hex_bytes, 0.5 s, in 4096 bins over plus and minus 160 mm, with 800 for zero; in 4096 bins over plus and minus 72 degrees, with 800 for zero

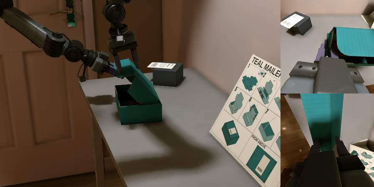R -60 509 1602, 20 98 5, 95 -20 25, 54. L -94 586 1771, 86 50 10, 6 10 -99, 20. Base. Camera 706, -1 36 93, 100 4 0

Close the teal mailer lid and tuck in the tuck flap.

7FB7268D88008008006CCA7178AC6B5945659D0CC4800800800
